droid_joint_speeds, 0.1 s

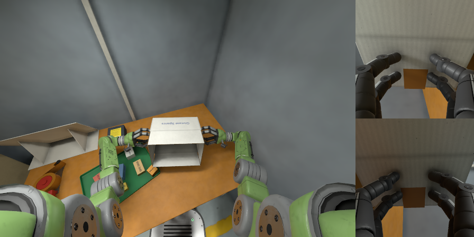R joints 25 13 41 18 134 -138 -45, 535 -149 180, 9 100 -4, 21 2 98, 45, tips 18 -31 147, 18 29 146, -18 31 147, -18 -30 146. L joints 29 10 27 44 138 -139 -35, 523 172 181, 18 -98 -3, -21 -1 -98, 45, tips 18 31 147, 18 -30 146, -18 -31 147, -18 30 147. Torso joints 747. Base. Head 0 48. Camera 113 0 812, 67 0 -74, 0 -100 0

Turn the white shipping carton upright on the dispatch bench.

[0.00, -0.13, 0.26, -0.09, -0.32, 0.23, 0.79, 0.64, 0.000, 0.000, 0.000, 0.000, 0.000, 0.000, 0.000, 0.000, 0.000, 0.000, 0.000, 0.000, -0.01, -0.17, 0.23, 0.08, -0.33, 0.20, 0.84, 0.64, 0.000, 0.000, 0.000, 0.000, 0.000, 0.000, 0.000, 0.000, 0.000, 0.000, 0.000, 0.000, 0.000, 0.000, 0.000, 0.00, 0.00, 0.00]
